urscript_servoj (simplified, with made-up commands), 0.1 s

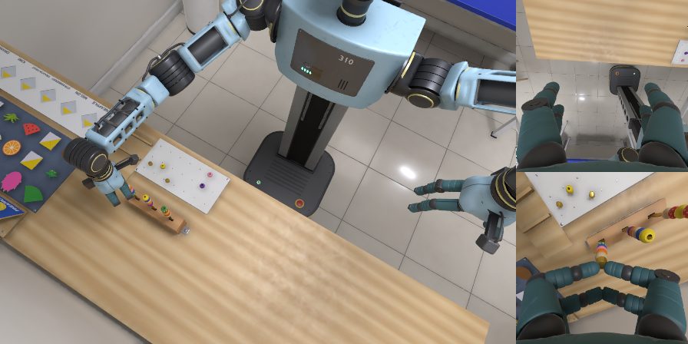R joints 63 29 -33 47 43 -100 -60, 606 -372 172, 0 1 -100, 49 87 1, 4, tips 19 -10 109, 19 10 109, -19 6 107, -19 -5 107. L joints 164 53 -137 89 128 -110 116, 404 341 518, 0 0 -100, 0 -100 0, 112, tips 19 66 131, 19 -66 131, -19 -66 131, -19 66 131. Torso joints 771. Base. Camera 716 68 1078, -36 -12 -93, -47 88 6
right: servoj([1.0949, 0.5106, -0.5690, 0.8133, 0.7524, -1.7503, -1.0549])
right: rq_move(247)
right: set_thumb([0.019, -0.010, 0.109])
right: set_index([0.019, 0.010, 0.109])
right: set_middle([-0.019, 0.006, 0.107])
right: set_ring([-0.019, -0.005, 0.107])
left: servoj([2.8710, 0.9198, -2.3851, 1.5598, 2.2358, -1.9144, 2.0203])
left: rq_move(0)
left: set_thumb([0.019, 0.066, 0.131])
left: set_index([0.019, -0.066, 0.131])
left: set_middle([-0.019, -0.066, 0.131])
left: set_ring([-0.019, 0.066, 0.131])
set_torso([0.771])
set_base([0.000, 0.000, 0.0000])

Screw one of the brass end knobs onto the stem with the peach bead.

right: servoj([1.0414, 0.5139, -0.4743, 0.8702, 0.6837, -1.7922, -0.4552])
right: rq_move(255)
right: set_thumb([0.019, -0.003, 0.104])
right: set_index([0.019, -0.001, 0.101])
right: set_middle([-0.019, -0.001, 0.102])
right: set_ring([-0.019, 0.001, 0.102])
